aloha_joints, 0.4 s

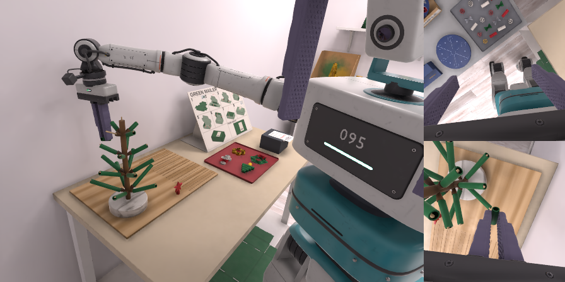R joints 103 51 -102 36 -81 101 129, 521 -548 220, -7 7 -100, 59 -80 -10, 11. L joints 158 22 -118 82 150 -104 52, 353 121 502, 0 0 -100, 0 -100 0, 128. Torso joints 376. Base. Camera 544 249 581, -41 -80 -43, -91 42 8
[2.765, 0.381, -2.062, 1.436, 2.614, -1.820, 0.903, 1.00, 1.805, 0.886, -1.782, 0.635, -1.413, 1.760, 2.254, 0.09, 0.376, 0.000, 0.000, 0.000]

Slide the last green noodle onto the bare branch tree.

[2.765, 0.381, -2.062, 1.437, 2.614, -1.820, 0.903, 1.00, 1.901, 0.791, -1.690, 0.632, -1.319, 1.858, 2.422, 0.00, 0.376, 0.000, 0.000, 0.000]
